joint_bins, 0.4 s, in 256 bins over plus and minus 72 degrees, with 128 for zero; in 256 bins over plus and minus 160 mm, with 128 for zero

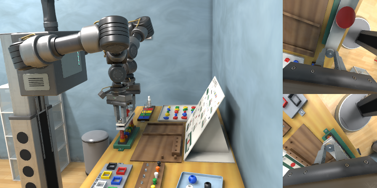R joints 101 13 -111 127 -68 -3 138, 382 -106 125, 0 0 -100, -90 45 0, 26. L joints 105 8 -116 125 -62 -1 -61, 383 84 127, 0 0 -100, -100 -10 0, 27. Torso joints 719. Base. Camera 687 -1191 502, -18 96 -23, 98 17 -6

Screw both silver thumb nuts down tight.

128 128 128 128 128 128 128 0 128 128 128 128 128 128 128 97 128 128 128 128
